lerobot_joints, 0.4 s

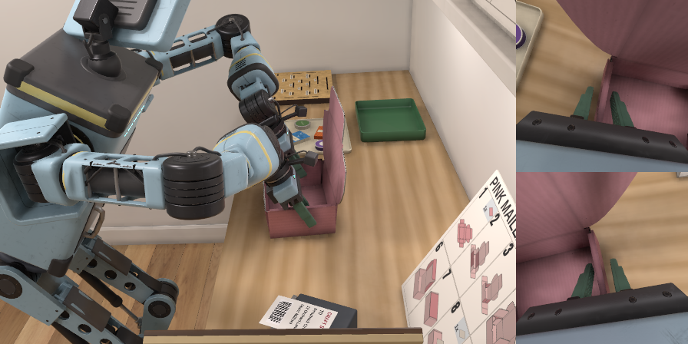R joints 128 27 -107 109 -118 71 -96, 561 -89 51, 47 1 -88, 8 -100 3, 31. L joints 134 31 -113 115 63 -73 95, 541 134 53, 47 7 -88, 9 -100 -4, 32. Torso joints 352. Base. Camera 576 -1161 764, -10 87 -48, 99 7 -8
{"right_j1.pos": 128.0, "right_j2.pos": 27.4, "right_j3.pos": -106.9, "right_j4.pos": 108.7, "right_j5.pos": -117.7, "right_j6.pos": 71.5, "right_j7.pos": -96.0, "right_grip.pos": 28, "left_j1.pos": 133.7, "left_j2.pos": 31.1, "left_j3.pos": -113.4, "left_j4.pos": 114.9, "left_j5.pos": 63.5, "left_j6.pos": -72.6, "left_j7.pos": 95.0, "left_grip.pos": 29, "t1.pos": 352.4, "forward.pos": 0.0, "left.pos": 0.0, "turn_left.pos": 0.0}

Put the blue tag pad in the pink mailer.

{"right_j1.pos": 136.8, "right_j2.pos": 32.6, "right_j3.pos": -100.8, "right_j4.pos": 112.0, "right_j5.pos": -98.3, "right_j6.pos": 78.2, "right_j7.pos": -104.0, "right_grip.pos": 34, "left_j1.pos": 140.1, "left_j2.pos": 41.7, "left_j3.pos": -109.3, "left_j4.pos": 118.8, "left_j5.pos": 80.1, "left_j6.pos": -76.2, "left_j7.pos": 89.2, "left_grip.pos": 44, "t1.pos": 352.3, "forward.pos": -0.1, "left.pos": -0.1, "turn_left.pos": 0.0}
